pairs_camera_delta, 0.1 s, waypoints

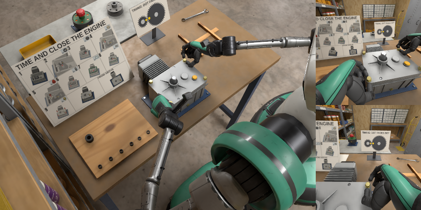R 116 -190 1180, -53 60 60, -37 -80 47, 11, tips 18 28 106, 18 66 108, 6 43 74, -10 40 66, -21 39 60. L 52 -2 1071, 40 6 92, 71 60 -35, 11, tips 17 -28 107, 17 -65 108, 7 -44 74, -10 -40 66, -21 -39 60. Base. Camera 1926, 0 -50 -87

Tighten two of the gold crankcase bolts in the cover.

R: position x=+1 y=+0 z=+1 rotation rx=+0.1 ry=-6.8 rz=-11.8 grip=+1 thumb thumb_x=+0 thumb_y=+0 thumb_z=+0 index index_x=+0 index_y=+0 index_z=+0 middle middle_x=+0 middle_y=+0 middle_z=+0 ring ring_x=+0 ring_y=+0 ring_z=+0 little little_x=+0 little_y=+0 little_z=-1 | L: position x=-1 y=+0 z=+3 rotation rx=-0.3 ry=-5.7 rz=-9.5 grip=+1 thumb thumb_x=+0 thumb_y=+0 thumb_z=+0 index index_x=-1 index_y=+0 index_z=+1 middle middle_x=+0 middle_y=+0 middle_z=-1 ring ring_x=+0 ring_y=+0 ring_z=+0 little little_x=-1 little_y=-1 little_z=-1 | base forward=+0 left=+0 turn_left=+0.0
